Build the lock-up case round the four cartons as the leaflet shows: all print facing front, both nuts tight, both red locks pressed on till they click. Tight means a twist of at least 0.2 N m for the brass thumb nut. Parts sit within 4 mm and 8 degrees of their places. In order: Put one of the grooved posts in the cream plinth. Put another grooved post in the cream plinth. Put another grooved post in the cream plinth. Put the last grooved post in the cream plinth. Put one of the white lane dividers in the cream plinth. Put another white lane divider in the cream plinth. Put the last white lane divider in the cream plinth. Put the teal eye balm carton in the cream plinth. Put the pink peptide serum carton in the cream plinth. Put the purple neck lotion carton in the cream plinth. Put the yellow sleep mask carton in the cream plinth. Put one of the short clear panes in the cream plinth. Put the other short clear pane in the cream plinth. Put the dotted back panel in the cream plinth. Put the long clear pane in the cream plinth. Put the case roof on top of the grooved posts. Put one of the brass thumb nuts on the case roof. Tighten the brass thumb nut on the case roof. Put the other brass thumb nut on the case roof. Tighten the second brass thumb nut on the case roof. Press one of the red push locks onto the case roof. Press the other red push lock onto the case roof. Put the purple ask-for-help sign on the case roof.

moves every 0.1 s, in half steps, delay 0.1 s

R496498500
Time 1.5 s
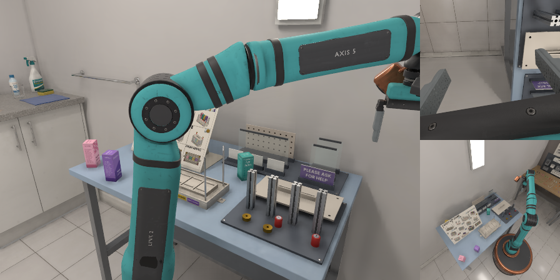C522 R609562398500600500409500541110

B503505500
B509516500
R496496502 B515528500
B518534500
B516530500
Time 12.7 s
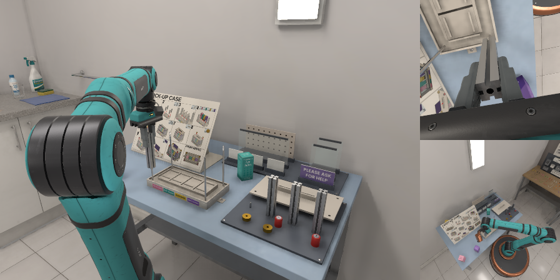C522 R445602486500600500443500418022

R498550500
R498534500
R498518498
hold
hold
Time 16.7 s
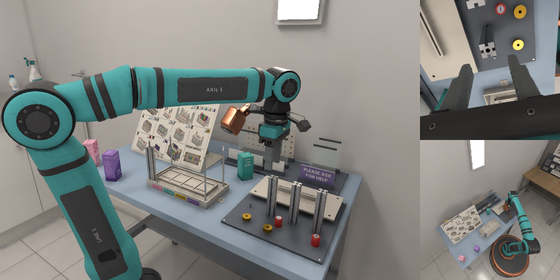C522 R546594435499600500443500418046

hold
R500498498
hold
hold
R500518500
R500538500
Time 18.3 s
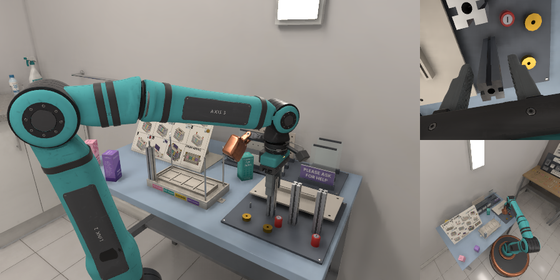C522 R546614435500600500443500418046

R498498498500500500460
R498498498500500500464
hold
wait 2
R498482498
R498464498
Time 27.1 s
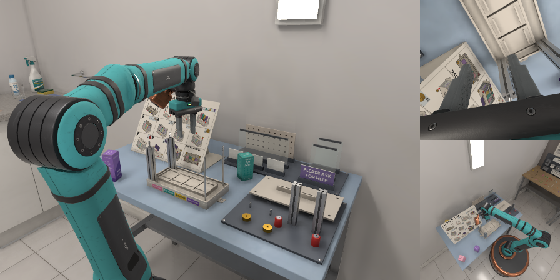C522 R481590492499600500420499440046

R626492395498556498500
R626496395498556498500
R624498394498556498500
R624498394498556498500
R624500394498556498500
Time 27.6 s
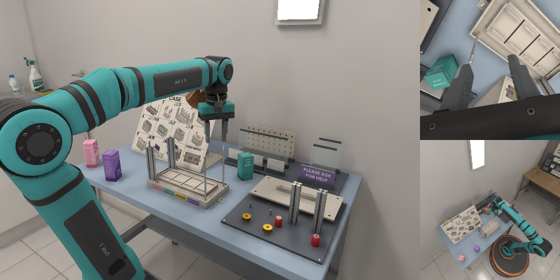C522 R509589468499600501402499480046

R626502393496556498500
R628504391496558498500
R630506389496558498500
R630508391498558498500
R624512394498556496500
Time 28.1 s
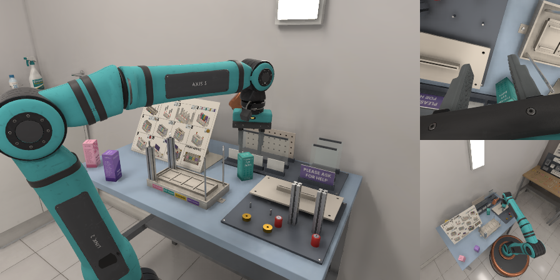C522 R536590446499600501402498522046

R615514402498552498500
R598514415496544498500
R581516430496536498500
R558516450498526498500
R538516467498516498500
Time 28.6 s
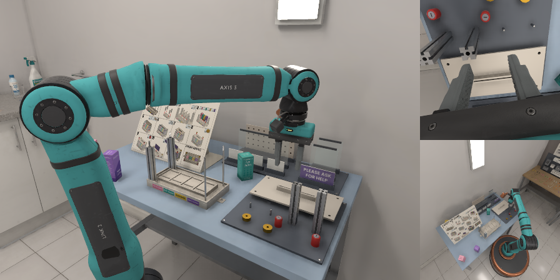C522 R557593428499600501415499553046

R519510481498508498500
hold
hold
hold
hold
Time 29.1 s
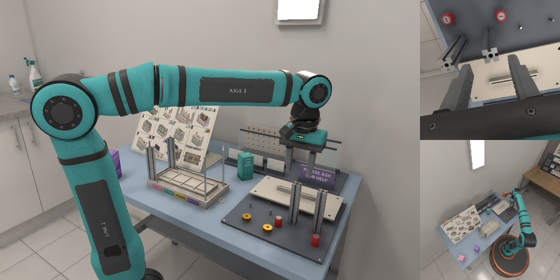C522 R561595425500600500418500557046

hold
R498516500
R498536500
R498558500
R498570500
R498572500
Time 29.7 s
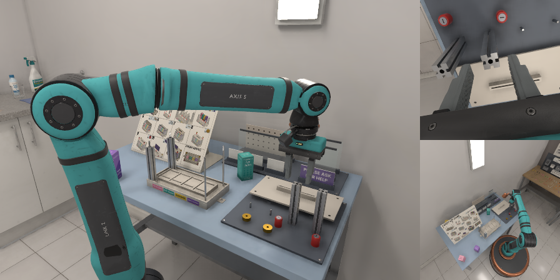C522 R561601425500600500418500557046

R498570500
R496556500
R498540500
hold
R498508498
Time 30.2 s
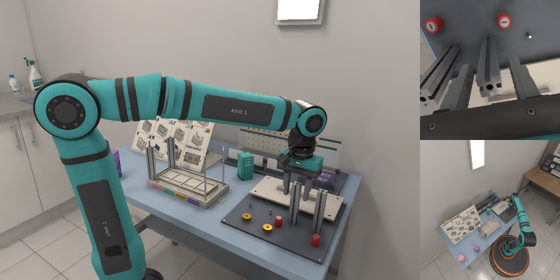C522 R561614425500600500418500557046

hold
R496498498500500500460
R498498500500500500460
R498498500500500500460
R498498500500500500477
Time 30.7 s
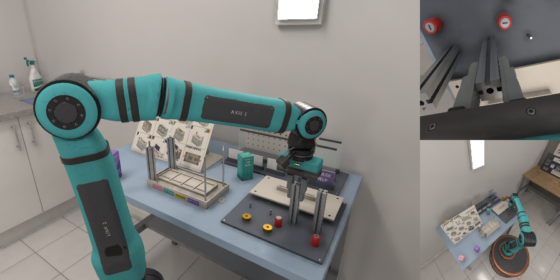C522 R561614425500600500418500557022

hold
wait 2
R498482498
R498464498
R498440498
R494422500
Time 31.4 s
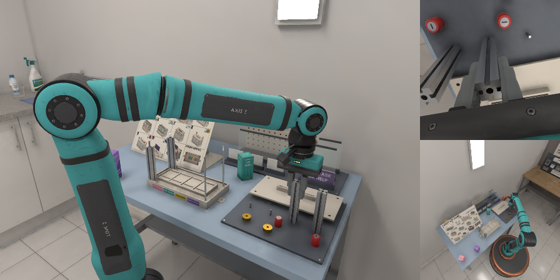C522 R561612425500600500418500557022

R486396503
R473374508
R453360517
R432358525
R409368534
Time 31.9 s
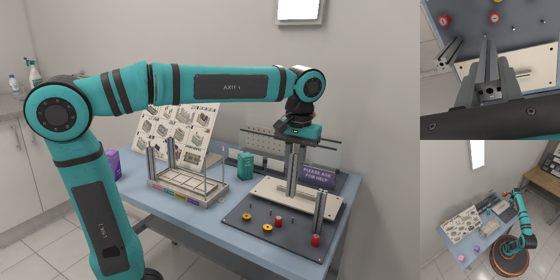C522 R556588427500600500418500557022

R391384540
R377404545
R364420551
R356434554
R352448556
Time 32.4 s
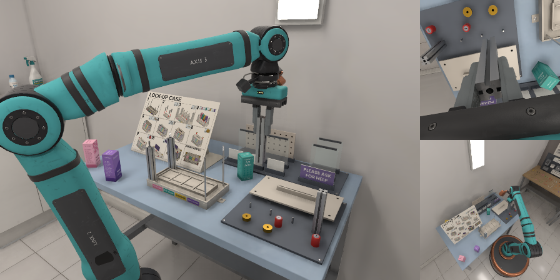C522 R530565438501600499418501557022

R354462554
R360474552
R377484545
R397492539
R424496527
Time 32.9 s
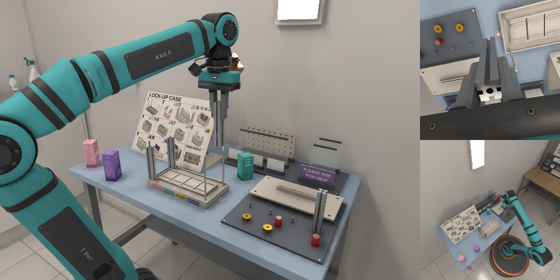C522 R504560448501600499418501557022

R447500518
R471500510
hold
hold
hold
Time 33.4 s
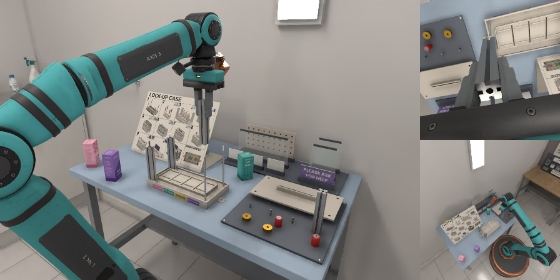C522 R495560451500600500418500557022

hold
R498498500
R498502500
R500516500
R500534500
R500548500
R500554500
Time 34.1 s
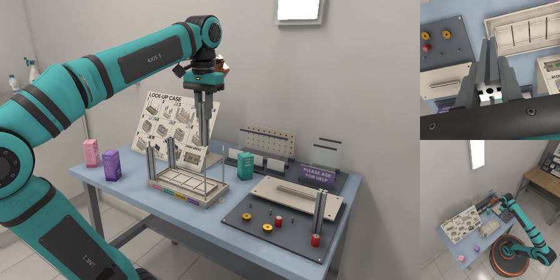C522 R495563451500600500418500557022

R500546500
R500534498
R500520498
R500514498
R500508498
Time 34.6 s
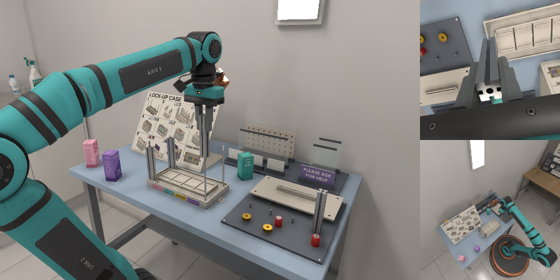C522 R495571451500600500418500557022

hold
hold
hold
R500514500
R500532500
